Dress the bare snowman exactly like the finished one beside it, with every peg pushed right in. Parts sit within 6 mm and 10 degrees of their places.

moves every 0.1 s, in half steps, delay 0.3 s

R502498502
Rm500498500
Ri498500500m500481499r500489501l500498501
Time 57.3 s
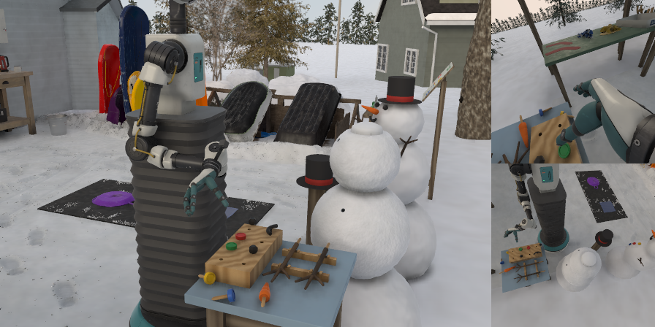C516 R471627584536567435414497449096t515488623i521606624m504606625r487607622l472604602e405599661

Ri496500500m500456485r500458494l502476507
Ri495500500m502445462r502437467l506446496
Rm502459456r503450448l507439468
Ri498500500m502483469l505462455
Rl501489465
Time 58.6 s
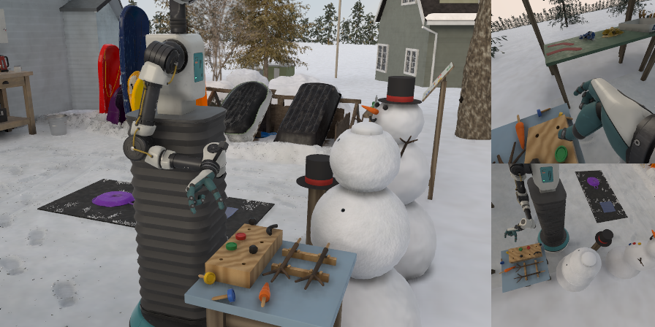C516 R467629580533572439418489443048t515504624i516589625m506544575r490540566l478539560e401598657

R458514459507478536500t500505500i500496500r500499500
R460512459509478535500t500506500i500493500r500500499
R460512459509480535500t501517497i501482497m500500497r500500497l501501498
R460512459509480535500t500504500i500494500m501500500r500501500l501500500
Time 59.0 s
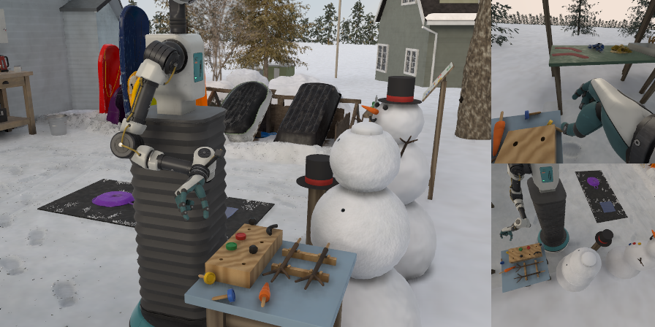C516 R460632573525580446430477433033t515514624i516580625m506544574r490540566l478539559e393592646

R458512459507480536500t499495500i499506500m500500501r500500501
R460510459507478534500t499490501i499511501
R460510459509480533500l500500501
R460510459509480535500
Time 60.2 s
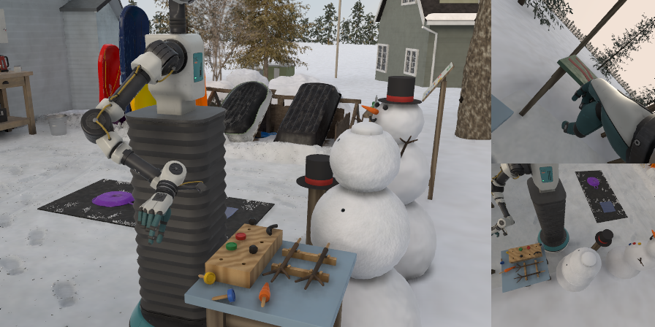C516 R433640549481592465488463408032t515514624i515579625m506544574r490540566l479539560e379569619

R457504462509480535500
R457504464511480535500
R461502465511480531500
R465502469511480529500
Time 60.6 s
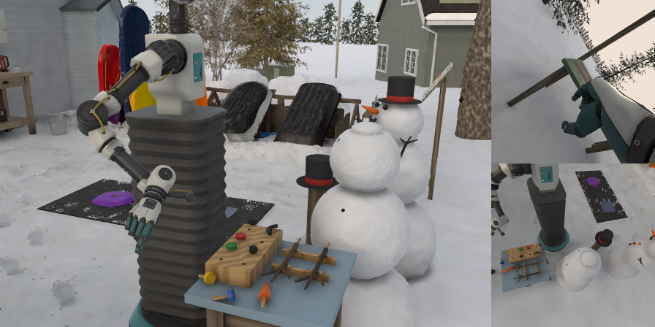C516 R423642541466588468510469405032t515514624i515579625m506544574r490540566l479539560e378561613

R470502476508482525500
R478500482508486521500
R485500489505490514500
R494498497503496508500
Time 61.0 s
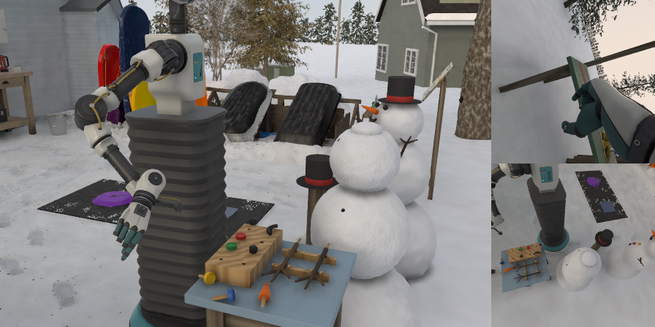C516 R415643534452582468529481406032t515514624i515579625m506544574r490540566l479539560e378557609

hold
R502496502
hold
hold
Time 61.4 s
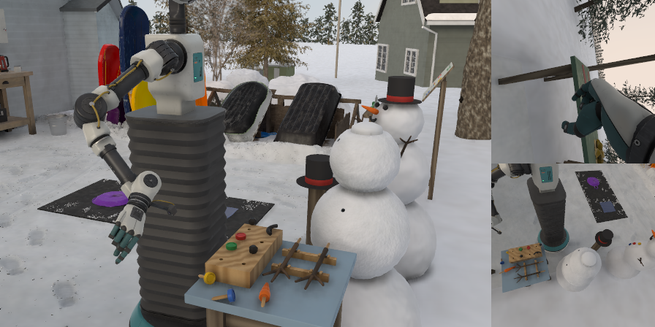C516 R413643533449580469532484407032t515514624i515579625m506544574r490540566l479539560e378557609

hold
R504494502
hold
hold
R502494502
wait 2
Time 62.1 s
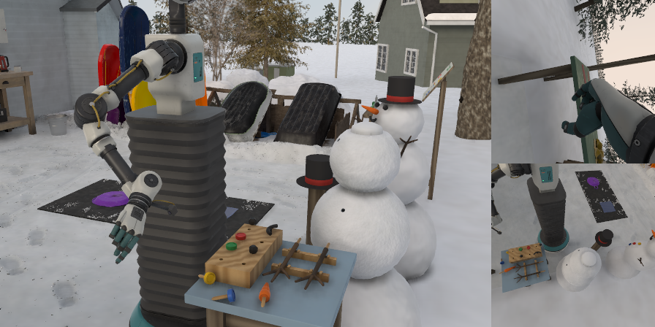C516 R413643533449580469532484407032t515514624i515579625m506544574r490540566l479539560e379557609

hold
B501506504
B502516512
B503528521
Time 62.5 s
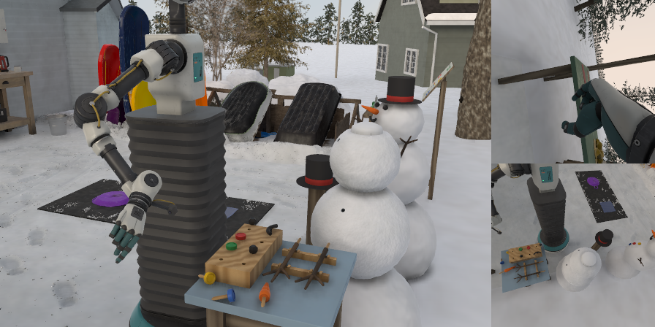C516 R413642533449580469532484407032t515514624i515579625m506544574r490540566l479539560e379556609

B503539529
B504548536
B504556542
R500496502 B505561547
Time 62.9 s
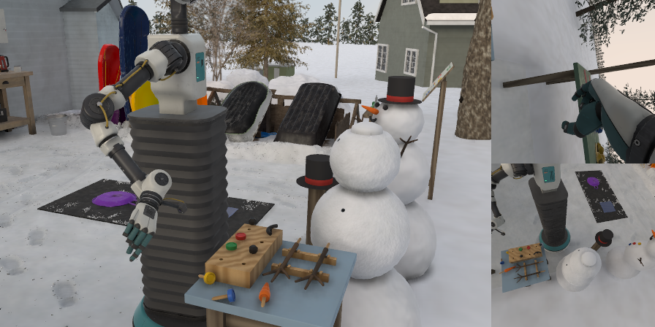C516 R427643542451580466537484409032t515514624i515579625m506544574r490540566l479539560e388556615

B505565550
B505567551
B504567550
B504563548
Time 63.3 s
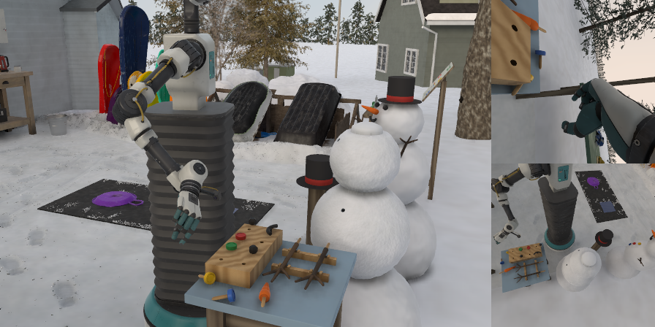C516 R459642566456580459549484415032t515514624i515579625m506544574r490540566l479539560e411556633

B504560545
B504552540
B504544534
B503535527
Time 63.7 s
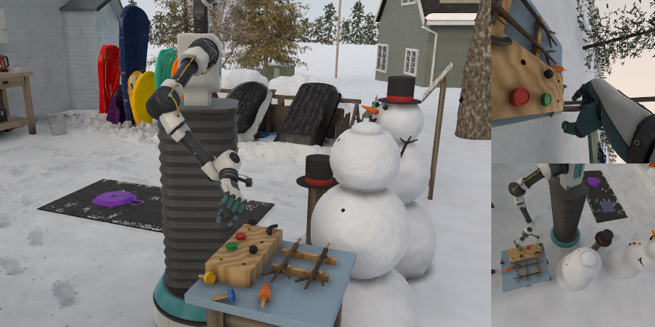C516 R490642597462580453561484423032t515514624i515579625m506544574r490540566l479539560e432556656

B502524518
B501512509
hold
hold
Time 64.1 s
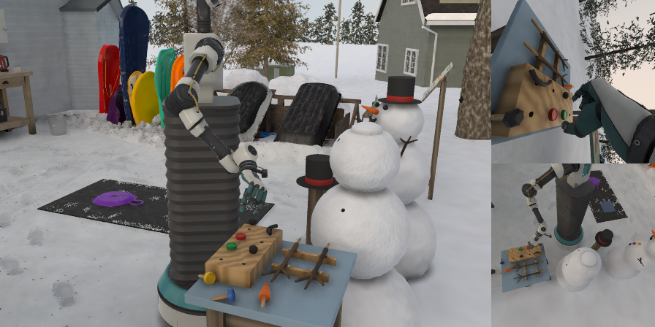C516 R505642617466580450568484428032t515514624i515579625m506544574r490540566l479539560e442557670

hold
hold
hold
hold
